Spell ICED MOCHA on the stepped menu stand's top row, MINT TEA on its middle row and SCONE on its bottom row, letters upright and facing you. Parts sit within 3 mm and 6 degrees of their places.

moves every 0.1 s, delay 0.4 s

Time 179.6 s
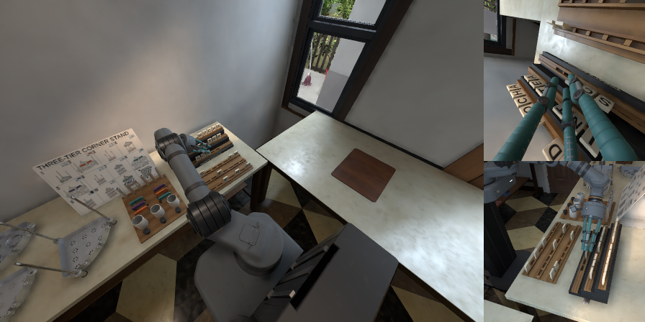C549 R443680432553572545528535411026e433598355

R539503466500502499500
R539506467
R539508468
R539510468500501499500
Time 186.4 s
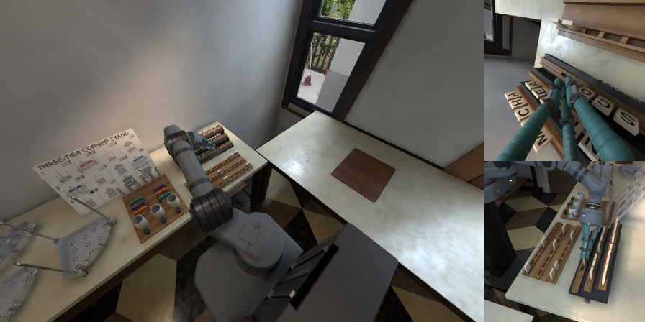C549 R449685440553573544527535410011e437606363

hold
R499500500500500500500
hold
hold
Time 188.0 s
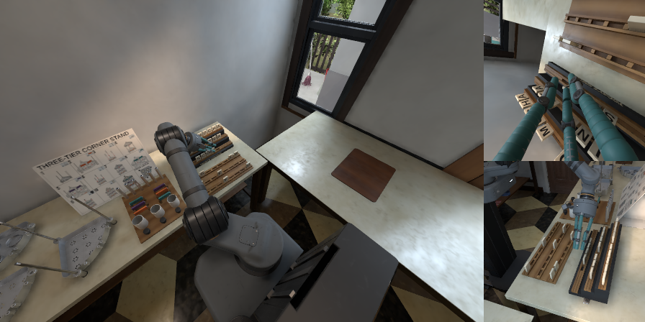C549 R452676426553572545528535411026e437590352

R511511460500502499500
R509511466500502499500e500500480
R506509476
R504506484
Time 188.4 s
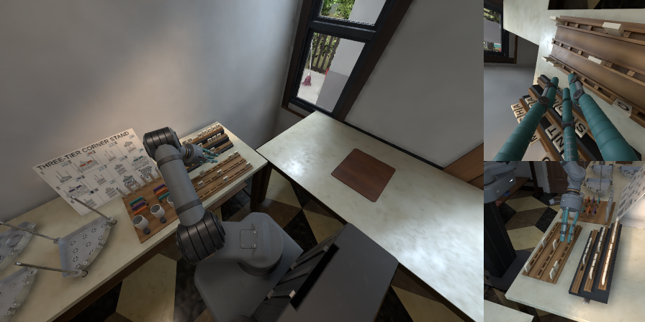C549 R458679406555570546528536411026e437584339

R503503493
hold
hold
hold
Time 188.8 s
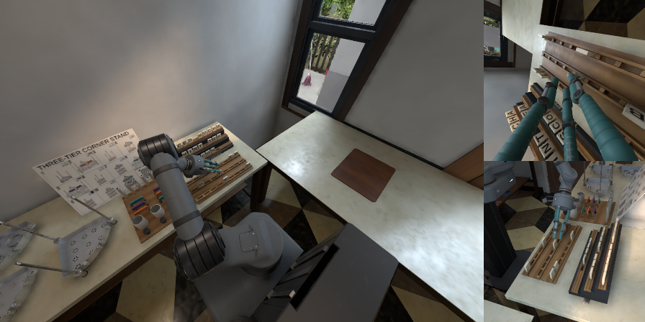C549 R461683395556570545527536411026e437584333

R502507501
R505513502
R507514504
R505510504
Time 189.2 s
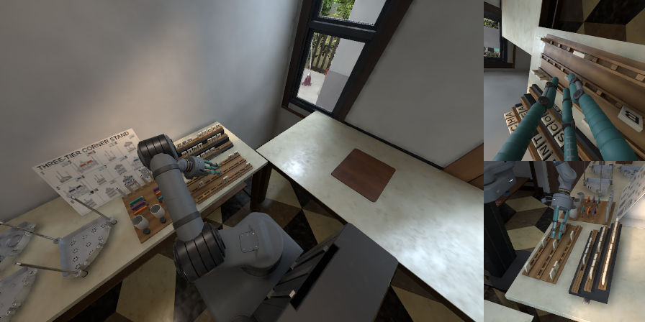C549 R461683394556570545526536411026e437584333

R503505502
hold
hold
hold
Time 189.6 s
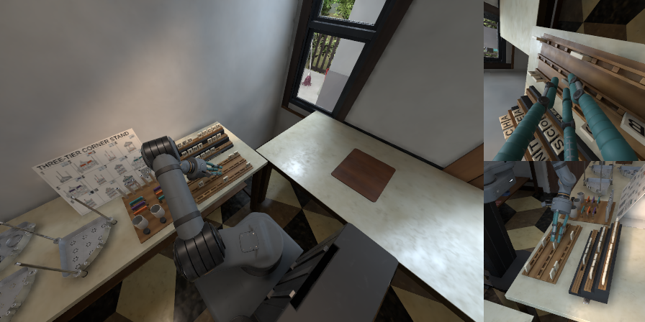C549 R463688396556570545526536411026e437588335

R500500500500500500483
hold
hold
hold
hold
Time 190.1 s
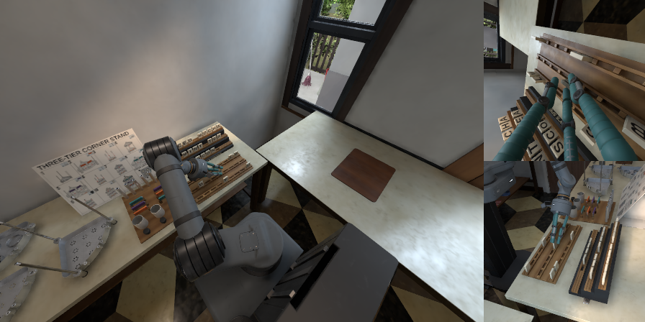C549 R464688396556570545526536411026e438588335

hold
R500499500500500500497
R500493500
R500487502
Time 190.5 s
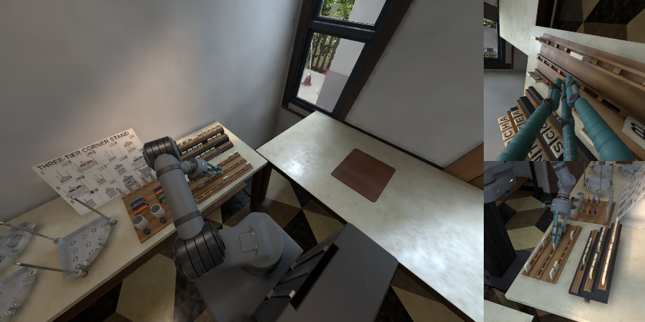C549 R464688396556570545526536411011e438588335

R500482510499500500500
R499481521499500501500
R499482535498500502500
R499485545498499503500
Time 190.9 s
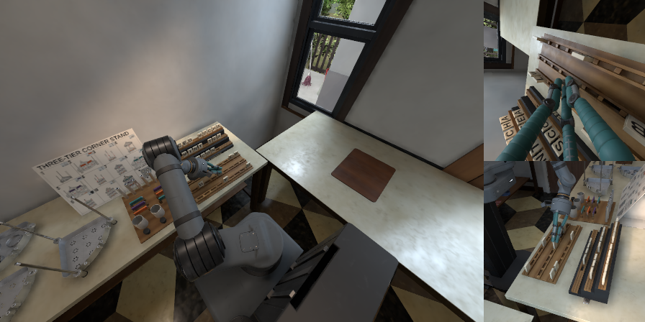C549 R464686396556570545526536411011e438586335

R498488550498499503500
R497491550498499503500
R495493550498499503500
R494496550499498503500
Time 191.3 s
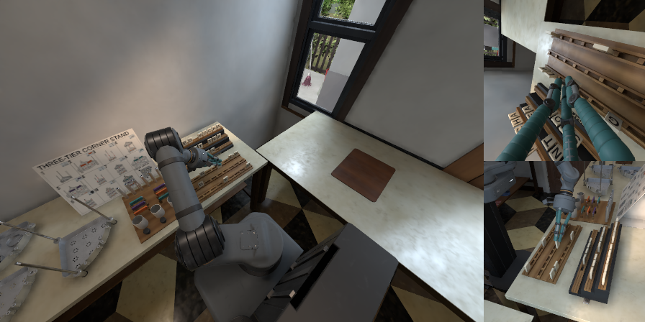C549 R463678410554572543526534410011e441582342

R492500548499498503500
R490503543499499502500
R489508533499499502500
R489511521
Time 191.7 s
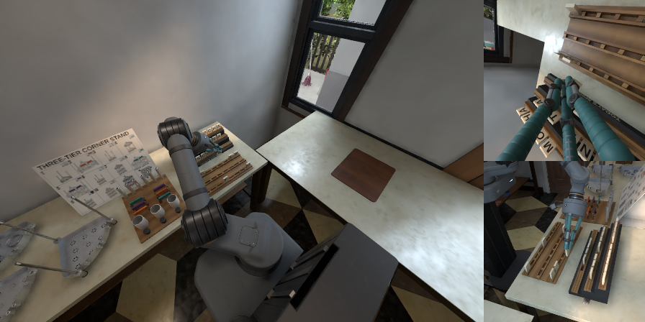C549 R461675431551576541525532409011e444586357

R493511510500499501500
R497509503
hold
R500501500
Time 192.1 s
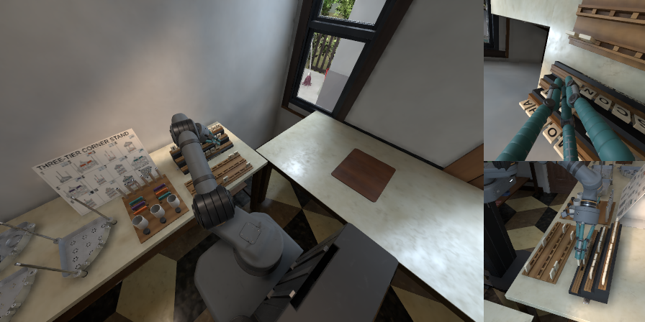C549 R457678445549578539525530408011e446597368

hold
hold
R499501500
R499503500
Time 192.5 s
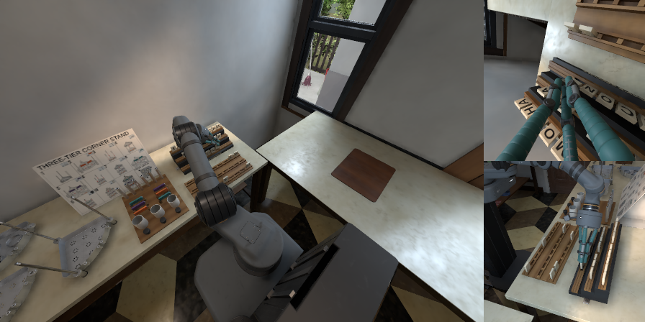C549 R456680447548578539526531408011e446599369

R499504500
R500505500
R500506500
R501505501
R502502502
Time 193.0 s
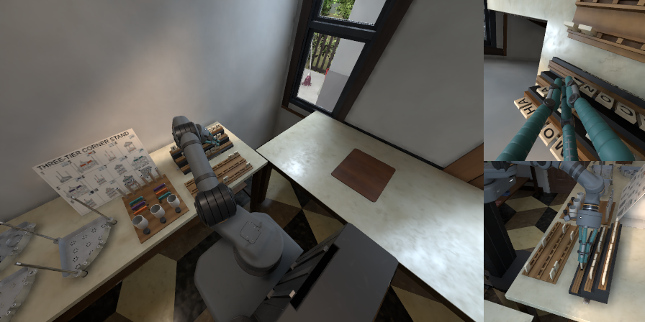C549 R456681446548578540526531408011e445600369

R501501501501500499500
R499503499503500498500
R498504498504500496500
R497504498503499496500
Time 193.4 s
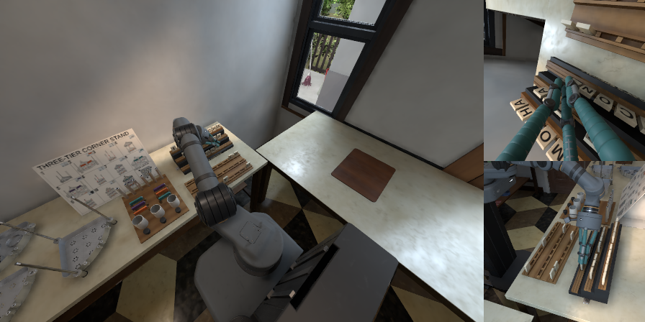C549 R456683447548578540526531408011e446602370

R497504498503499497500
R498504498502500497500
hold
R499501500500500500500
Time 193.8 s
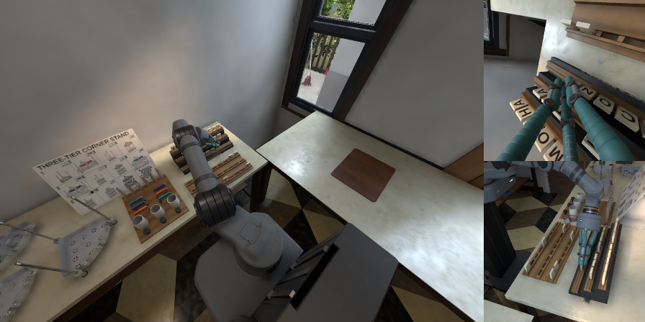C549 R456684446551575543527533410011e443604368

hold
hold
R499499499500500500516
hold
